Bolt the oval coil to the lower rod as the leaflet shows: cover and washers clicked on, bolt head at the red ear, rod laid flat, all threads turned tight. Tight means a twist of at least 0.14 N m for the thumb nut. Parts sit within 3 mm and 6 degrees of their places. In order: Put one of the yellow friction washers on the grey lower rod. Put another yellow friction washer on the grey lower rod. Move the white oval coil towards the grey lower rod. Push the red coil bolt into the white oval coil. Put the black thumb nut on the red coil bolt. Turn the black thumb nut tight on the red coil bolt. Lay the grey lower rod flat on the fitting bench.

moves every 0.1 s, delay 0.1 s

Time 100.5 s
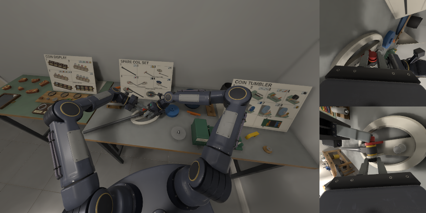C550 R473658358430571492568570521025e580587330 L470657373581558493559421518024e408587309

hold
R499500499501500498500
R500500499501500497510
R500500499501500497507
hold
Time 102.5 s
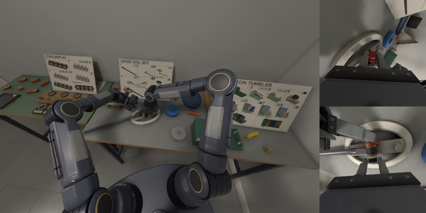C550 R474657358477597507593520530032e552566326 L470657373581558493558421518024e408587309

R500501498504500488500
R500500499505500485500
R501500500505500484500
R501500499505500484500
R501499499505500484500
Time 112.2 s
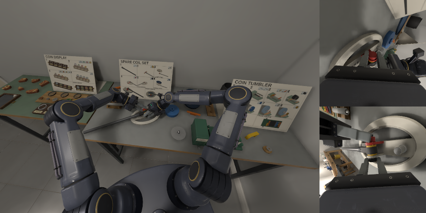C550 R473658358430571492568570521025e580587330 L470657373581558493558421519024e408587309

R500501499501499498500
R500501499501499496510
R500500499501500497507
R500500499
hold
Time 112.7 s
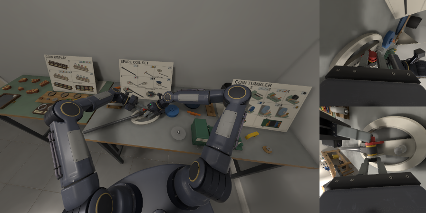C550 R473658358432573493570568522025e579586330 L470657373581558493558421518024e408587309

hold
hold
R500499499500500498500
R500500499502500492500
R499500498504499486500
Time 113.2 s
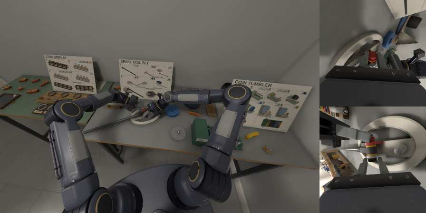C550 R473658358433574493571567522032e578585330 L470657373581558493558421519024e408587309

R499499499506499484500
R501499499506500483500
R502499499506501483500
R501498500506500483500e469481495
R501498500506500483500
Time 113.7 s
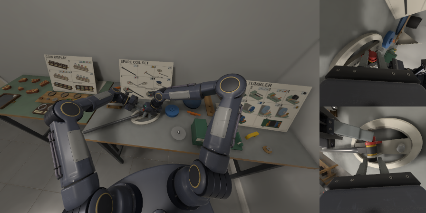C550 R474658358456590500586543527032e563570327 L470657373581558493558421519024e408587309

R502498500505500483500
R501498499503500489500
hold
hold
hold
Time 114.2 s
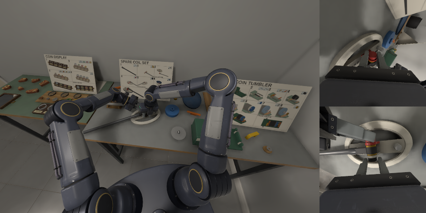C550 R474658358476597506593521529032e552565326 L470657373581558493558421519024e408587309

R500501499502500494500
R500501499504500487500
R500500499505500484500
R501500499506500485500
R502500499506500485500
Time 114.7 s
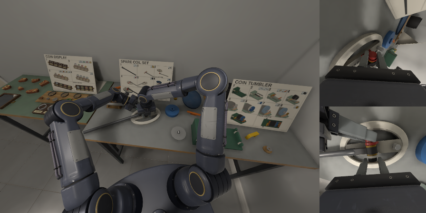C550 R474658358494599512595502530032e544563325 L470657373581558493558421519024e408587309

R501499500505500484500
R501499500505500484500
R501499499505500486500e474506501
R501499499503500491500
R500499499
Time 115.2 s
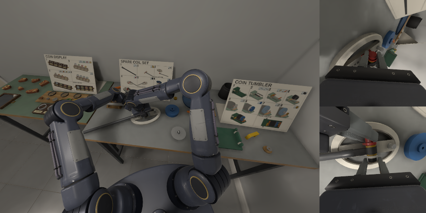C550 R475658358520596520592474529032e529563324 L470657373581558493558421519024e408587309

hold
hold
R500500499501499500468
hold
R501499499500500500500
hold
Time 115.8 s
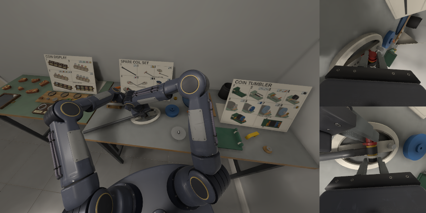C550 R475658358521595521592473530026e527564324 L470657373581558493558421519024e408587309

R501499499500500501500
R500500499498500507500
R500500499495500513500
R500500499494500516500
R500500499494500517500
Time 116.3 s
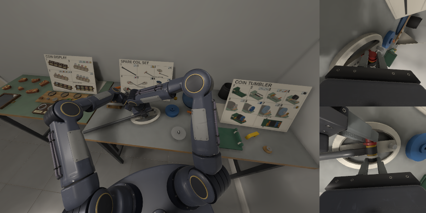C550 R474658358512598518594483530025e532563325 L470657373581558493558421519024e408587309

R500500499495500517500
R500500498495500517500
R500500498494500517500
R500500498494501516500
R500500499495501517500
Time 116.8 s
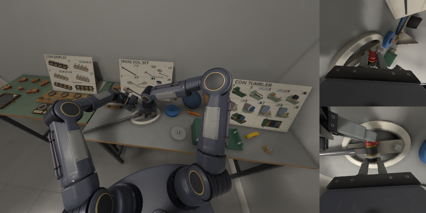C550 R474658358481598508594516530025e549564326 L470657373581558493558421519024e408587309

R500500499495500517500
R500500499494500517500e533521508
R500500498494500517500
R500500498494500517500
R500500498494501517500
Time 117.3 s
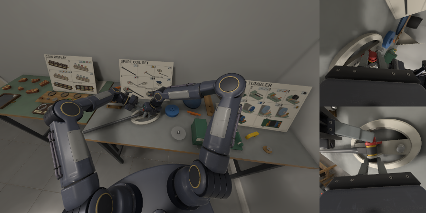C550 R473658358452588499584546527025e565572328 L470657373581558493559421519024e408587309

R500499498494501517500
R500499499495500516500
R500499499496500511500
hold
hold
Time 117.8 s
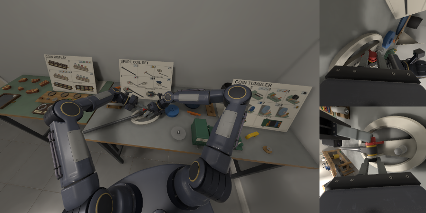C550 R473658358430571492568570522024e579586330 L470657373581559493559421519024e408587309

R500500499501500497500
R500500499501500495514 L499499499501500499514
R500500499501500496500
hold
hold
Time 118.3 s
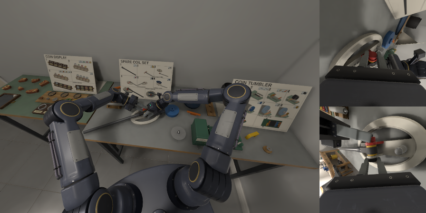C550 R473658358433574493571567523024e577584330 L470657373581558494558420518026e407587309

hold
hold
hold
hold
R518483500500500498500 L487489499494494503504
R535467502501500495500e520479475 L475480499487487505500
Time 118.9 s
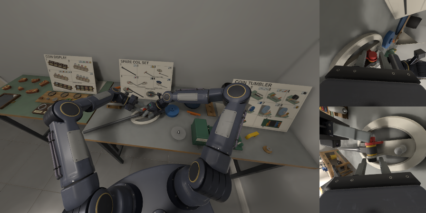C550 R473658358434574493572566523038e577583330 L470657373581558493558421518038e407587309

R545460502501500490500e517469468 L476477497482481507500
R546463502501500487500e508467468 L484483495479477508500
R547465502501500485500e503468469 L490486494478475508500
R549465502502500484500e500470469 L492487493478474507500
R549465501502500485500e499474471 L495487491479473506500
